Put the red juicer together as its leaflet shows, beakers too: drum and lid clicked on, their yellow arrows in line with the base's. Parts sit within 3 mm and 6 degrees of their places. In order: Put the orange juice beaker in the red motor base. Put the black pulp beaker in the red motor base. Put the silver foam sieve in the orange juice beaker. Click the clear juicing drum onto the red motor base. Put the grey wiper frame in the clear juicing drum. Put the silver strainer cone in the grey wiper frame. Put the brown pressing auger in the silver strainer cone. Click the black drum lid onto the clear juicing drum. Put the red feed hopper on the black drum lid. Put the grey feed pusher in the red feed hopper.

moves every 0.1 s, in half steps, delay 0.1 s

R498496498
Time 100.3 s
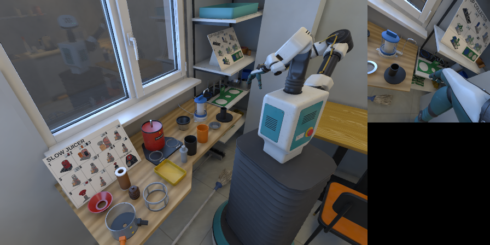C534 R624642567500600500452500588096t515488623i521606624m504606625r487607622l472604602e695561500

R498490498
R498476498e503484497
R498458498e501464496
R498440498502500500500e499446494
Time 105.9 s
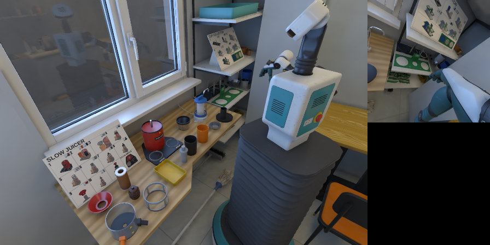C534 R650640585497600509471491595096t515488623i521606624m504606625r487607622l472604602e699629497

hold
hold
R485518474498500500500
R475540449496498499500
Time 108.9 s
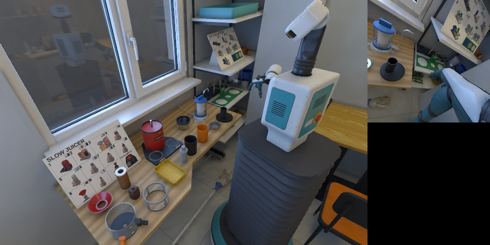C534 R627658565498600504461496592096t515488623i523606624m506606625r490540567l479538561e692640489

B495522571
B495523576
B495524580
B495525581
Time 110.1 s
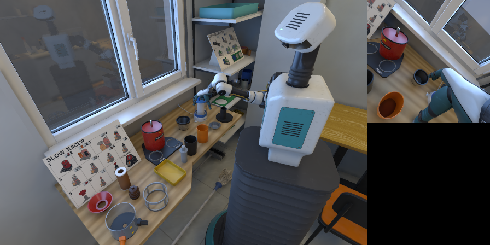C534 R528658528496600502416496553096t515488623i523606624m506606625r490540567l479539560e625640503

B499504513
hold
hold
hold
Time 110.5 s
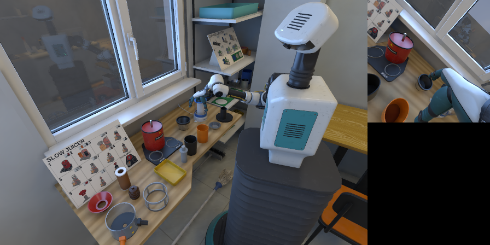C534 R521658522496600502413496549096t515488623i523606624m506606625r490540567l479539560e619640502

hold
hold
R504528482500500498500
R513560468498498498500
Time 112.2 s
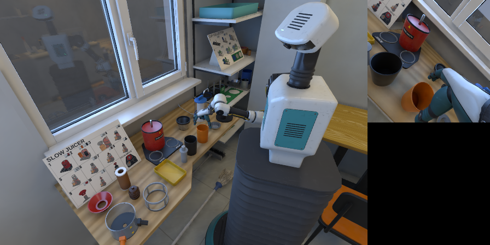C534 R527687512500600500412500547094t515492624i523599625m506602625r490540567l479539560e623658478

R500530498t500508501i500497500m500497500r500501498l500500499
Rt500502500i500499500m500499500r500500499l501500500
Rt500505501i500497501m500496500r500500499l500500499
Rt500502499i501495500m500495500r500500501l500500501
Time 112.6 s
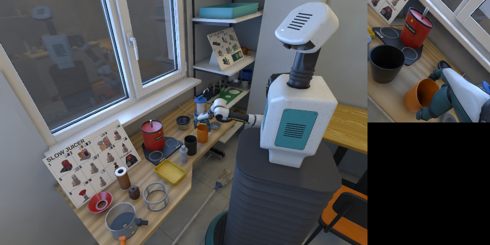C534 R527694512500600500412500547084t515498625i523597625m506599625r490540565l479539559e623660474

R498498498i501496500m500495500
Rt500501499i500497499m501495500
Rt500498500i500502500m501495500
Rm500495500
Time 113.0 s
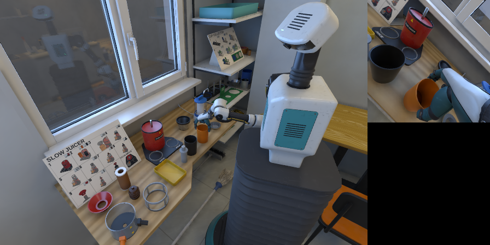C534 R527694512500600500412500547078t515500624i524593625m506594625r490540566l478539560e623660474

Rt500505500i500497500m500499500
Rt500512501i500493500m500499500r500500498l501500498
Rt500516501i499492501m500497500r500500497
Rm500494500r500500497l501500497
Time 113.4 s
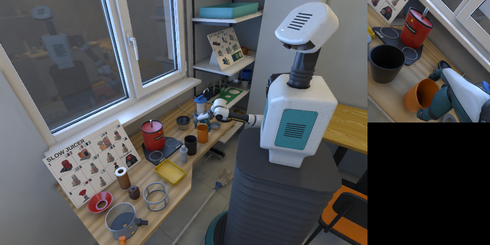C534 R527694511500600500412500547075t515501624i524591625m506593625r490540565l479539559e623660474

Rt500512500i499493500r500500497
Rr500500497l500500498
Rt501512500r500500497l500500498
hold
Ri500494501r500500497l500501498
R498484498
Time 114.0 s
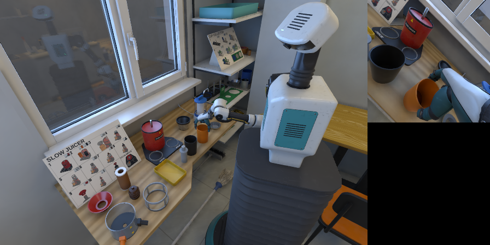C534 R527694512500600500412500547075t515502624i524591625m506592625r490540560l479540555e623660474

R498462498r500501497l500501498
R498440500
R498430500l500501498
R498440498r499501499
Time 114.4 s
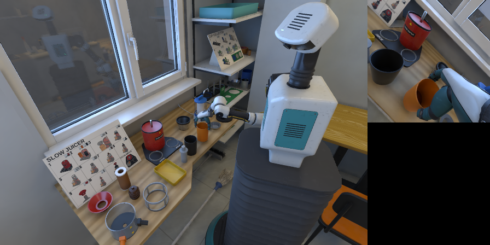C534 R527688511500600500412500547075t515502624i524591626m506592625r490541557l478541553e623658477

R498464498
hold
Rr500502499
hold
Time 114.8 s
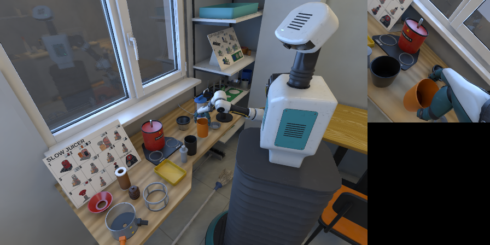C534 R527681512500600500412500547075t515502624i524591626m506592625r490542556l478542551e623656482

hold
hold
hold
R498498500
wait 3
R484478507500490500500
R466456513500480500500
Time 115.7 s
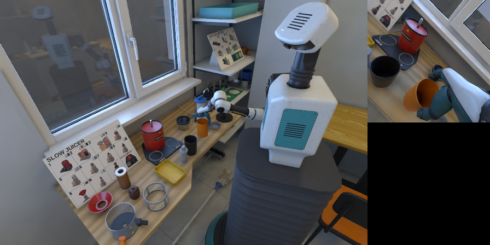C534 R527681512500600500412500547075t515502624i524591626m506592625r490543556l478542551e623656482

R439434509502472500500
R421428495500472500500
R407426475500472500500
R404430460500472500500
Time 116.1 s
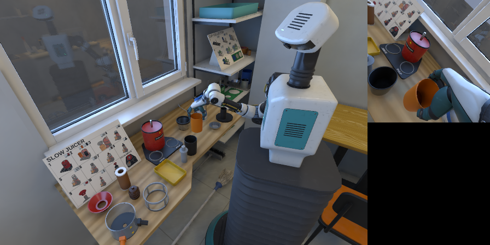C534 R515669513500600500405500531075t515502624i524591626m506592625r490543556l478542551e611655487

R403434449502472500500
R404436444500470500500
R406438442500472500500
R406438442500474500500
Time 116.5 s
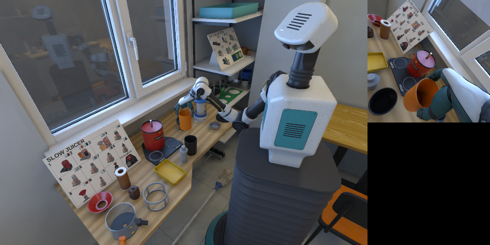C534 R497657504500600500401500512075t515502624i524591626m506592625r490543556l478542551e581657476

R409440441502476502500
R409442439502476502500
R408444436500476500500
R406450436500474500500
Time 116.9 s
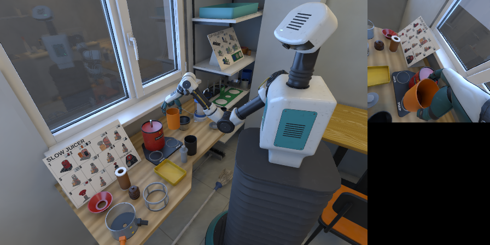C534 R478646492500600500400500495075t515502624i524591626m506592625r490543556l478542551e557649465

R402460433500470500500
R402476433502466502500
R406502436500464502500
R415534442500466502500
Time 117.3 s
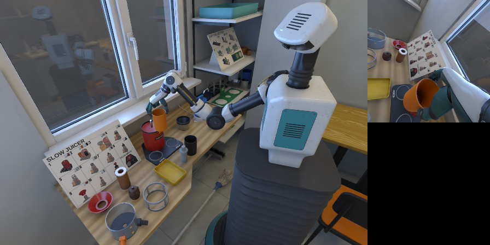C534 R459640480500600500403500475075t515502624i524591626m506592625r490543556l478542551e541636456

R438572457500468502500
R463600473500472502500
R486616489500476502500
R497622495500478502500
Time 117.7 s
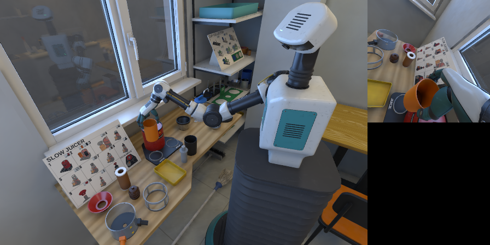C534 R448652473501600500410500457075t515502624i524591626m506592625r490543556l478542551e536630454

R502620498500478502500
R504618499500480502500
R504600501500484502500
R502576498500490500500
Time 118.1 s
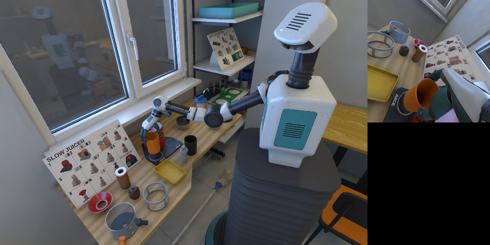C534 R448679473500600499418500443075t515502624i524591626m506592625r490543556l478542551e538632456

R500540498
R503514497
R502496498
hold
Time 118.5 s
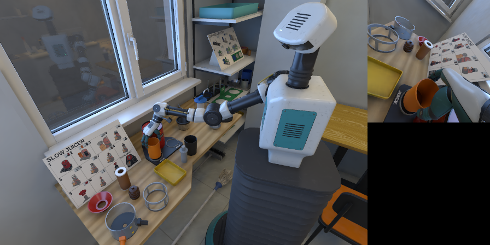C534 R448687473501600499420500440075t515502624i524591626m506592625r490543556l478542551e537631457

hold
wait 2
R503496497
hold
hold
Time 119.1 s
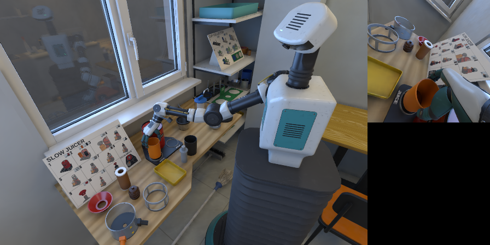C534 R448687473500600499420500440075t515502624i524591626m506592625r490543556l478542551e537631457

hold
R504504499
R506514499500500502500
R506520501
R502518498
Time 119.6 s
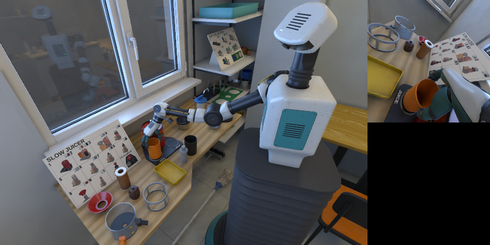C534 R448687473500600499420500440075t515502624i524591626m506592625r490543556l478542551e538632457

hold
hold
hold
Rt500506500i500497500m500497500
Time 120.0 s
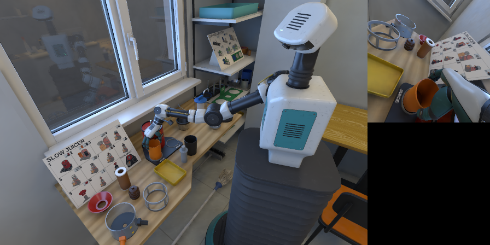C534 R449691473500600499420499440076t515501624i524592626m506592625r490543556l478542551e538631457

Rt501500500i500499500m500499500
R502496498t500498500i500502500m500502500
Rt500496500i500504500m500505500
R502496498t500490500i500511500m500511500r500499502l500499501
Ri500507501m500509500r500496503l500500503
Rt500495499i500504499r500499505l500499504
Ri500501500r500499504l501497504
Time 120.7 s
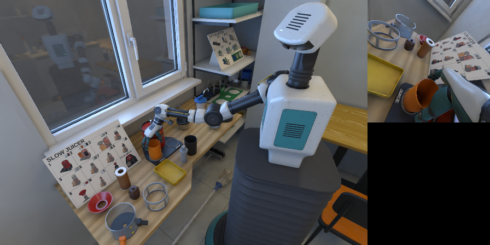C534 R449691473500600499420499440096t516491624i524602626m507602626r490541558l478541553e538632458

R502478498l501498504
R502448498r500501504l501499504
R512430501502504500500t500498500i499503499m500503500r500501503
R534436504502514500500r500500502
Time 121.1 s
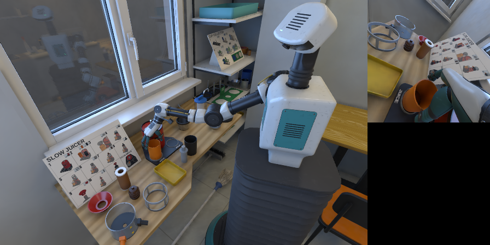C534 R449687473500600499420499440096t516490623i524603625m507604626r490541563l479539558e538632457

R559458509500524500500i500502499r500499502
R586480517500532500500t500499500
R603496523500536498500
R616506524500538498500
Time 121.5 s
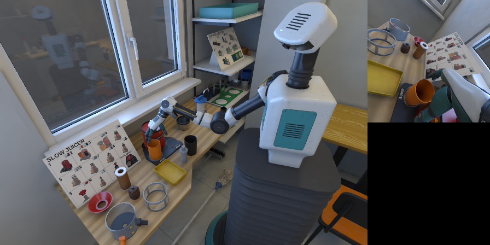C534 R458678475498600500413499451096t516488623i524605624m507606626r490540566l479539559e548645454

R618506520500540498500
R623506517500540498500
R624504515498540498500
R618504512498540498500
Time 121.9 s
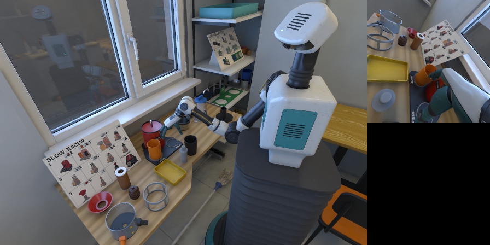C534 R481679480499600501403499476096t515488623i524605624m507606626r490540566l479539559e568660451

R610508510498538498500
R589516506500532498500
R563522504500522498500
R533516499
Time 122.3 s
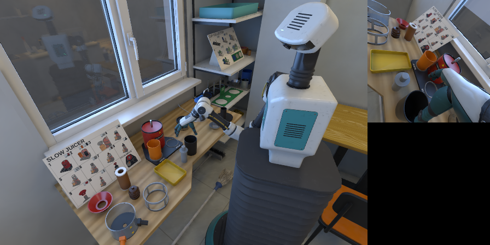C534 R501681483499600500400499500096t515488623i524605624m507606626r490540566l479539559e587667449

hold
R500498498
hold
hold
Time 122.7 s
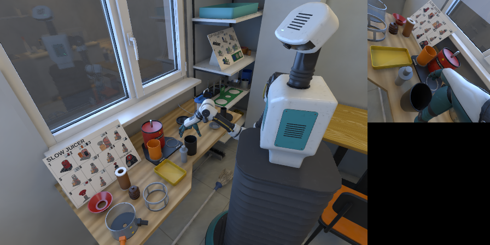C534 R506683483500600500400500505096t515488623i524605624m507606626r490540566l479539559e592668448

hold
R500518498t500506501i500493501m500495499
R500538498
R500552498t500507501m500495500
R500546498t500503502i500498501m500499501
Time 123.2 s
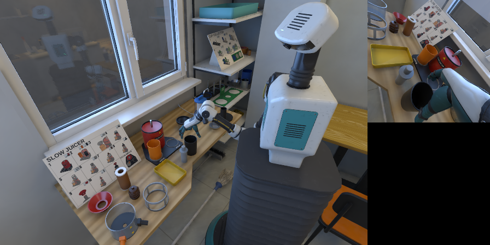C534 R506687483500600500400500505094t515491624i524599625m507602625r490540566l479539559e593668448

R500530498t500506502i500496501m500497501r500500499l500501499
Rt499498500i500499500m500499500r500500501l500501500
Rt499502501i500498500m500497500r500500499l500500499
Rt500504501i500497500m500497500r500500497l500500497
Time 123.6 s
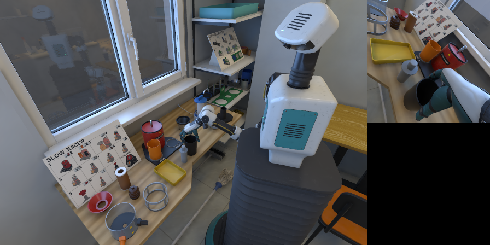C534 R506694483500600500400500505086t515497625i524596626m507599626r490540566l479540559e596669447

Rt500508502i500495501m500495500l501500497
Rt500499499i500497500r500500502l500500502
Rt500492498i500502499m500496499
Ri500503499m500495500
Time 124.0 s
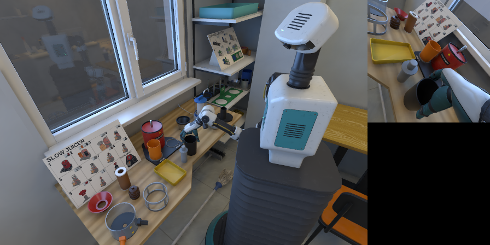C534 R506694483500600500400500505080t515500626i524594626m506595626r490540563l479539556e596669447

Rt500495499m500495500
Rm500495500
Rm500495500
Rm500495500
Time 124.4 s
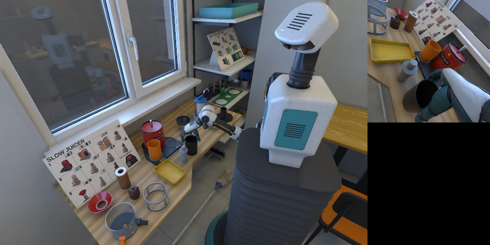C534 R506694483500600500400500505086t515492624i524596625m506590625r490540566l478539560e596669447

Rt500501500i500498500m500499500
Rt500507502i500496501m500499500r500500499l501500499
Rt500511503i500494501m500497500r500500497l501500497
Rt500512503i499494501m500495500
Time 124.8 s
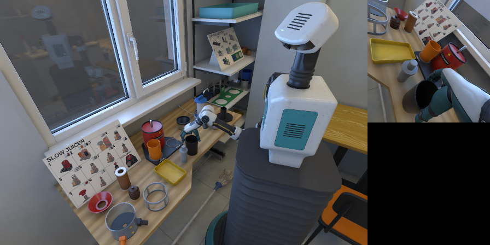C534 R506694483500600500400500505082t515493625i524594626m506588625r490540566l479539559e596669447

Rt500510502m500493499r500500497l501500497
Rt500508502m500492499r500500497
Rt499507501i500498500m500491498r500500497l500500498
Rm500491499r500500497l500500498
hold
Rm500492499r500501497l500501498
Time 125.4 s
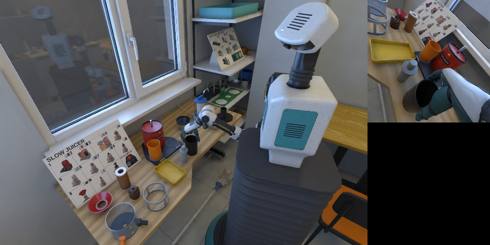C534 R506693483500600500400500505077t515496625i523589626m506588625r490540561l479539555e596669447

R500496498
R500484498
R498470498t499508501i500498500m500491499r499501498l500501498
R498460500
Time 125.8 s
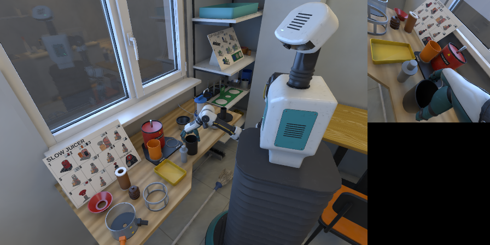C534 R506692483500600500400500505077t515496625i523589626m506588625r490541558l479541552e596669447

R498462498
R500474498r500502499l500501500
R500486498
hold
